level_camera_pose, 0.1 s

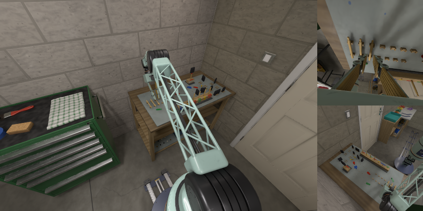R -24 782 925, 27 82 -50, 88 0 47, 26. Base. Camera 860, 0 70 72, 100 0 0
R494695481527582450588500547026 B500500500

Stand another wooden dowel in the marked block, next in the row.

R494696481527582450588500547026
